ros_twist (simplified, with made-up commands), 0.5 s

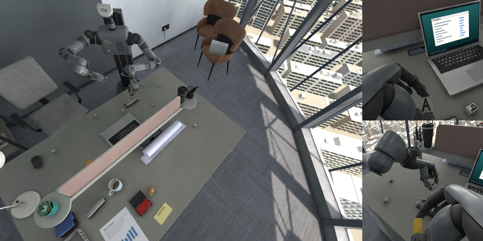R 543 -59 272, -56 18 -81, 49 86 -14, 11, tips 17 27 123, 25 65 125, 6 45 64, -14 43 57. L 631 154 163, 23 -40 -89, -75 -65 11, 12, tips 17 -27 123, 25 -65 124, 6 -45 64, -14 -43 57. Base. Camera 1638 402 1358, -49 14 -86, 11 99 10

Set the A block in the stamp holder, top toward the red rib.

right_twist: {linear: {x: 0.000, y: 0.000, z: 0.000}, angular: {x: 0.00, y: 0.00, z: 0.00}}
right_gripper: {position: 0.000}
right_thumb: {thumb_x: 0.000, thumb_y: 0.000, thumb_z: 0.000}
right_index: {index_x: 0.000, index_y: 0.000, index_z: 0.000}
right_middle: {middle_x: 0.000, middle_y: 0.000, middle_z: 0.000}
right_ring: {ring_x: 0.000, ring_y: 0.000, ring_z: 0.000}
left_twist: {linear: {x: -0.032, y: -0.022, z: -0.116}, angular: {x: 0.07, y: 0.02, z: 0.49}}
left_gripper: {position: 0.000}
left_thumb: {thumb_x: 0.000, thumb_y: 0.000, thumb_z: 0.000}
left_index: {index_x: 0.000, index_y: 0.000, index_z: 0.000}
left_middle: {middle_x: 0.000, middle_y: 0.000, middle_z: 0.000}
left_ring: {ring_x: 0.000, ring_y: 0.000, ring_z: 0.000}
cmd_vel: {linear: {x: 0.000, y: 0.000}, angular: {z: 0.000}}
